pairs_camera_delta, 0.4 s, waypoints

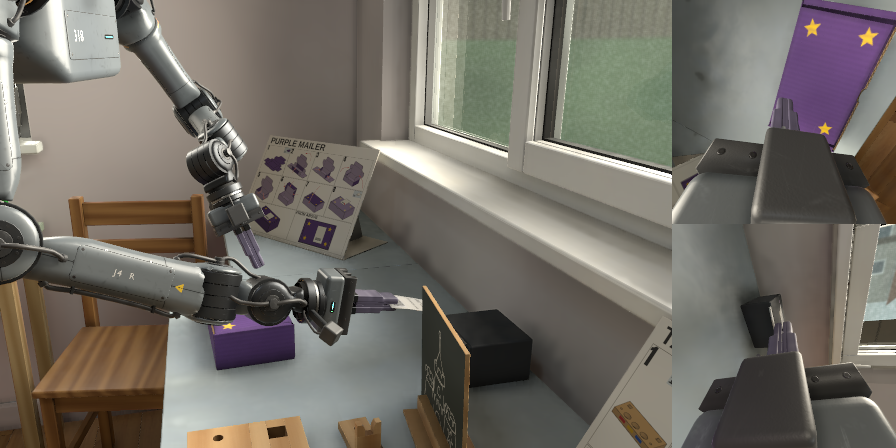R 84 127 981, 92 6 40, 16 -96 -22, 0. L -151 71 1146, 41 91 8, -87 42 -26, 0. Base. Camera 525, -1 -96 -29

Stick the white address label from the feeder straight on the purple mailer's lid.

R: position x=-156 y=-13 z=+52 rotation rx=+0.0 ry=-2.3 rz=-0.9 grip=+1 | L: position x=+0 y=+0 z=+0 rotation rx=-0.1 ry=+0.1 rz=+0.0 | base forward=+0 left=+0 turn_left=+0.0
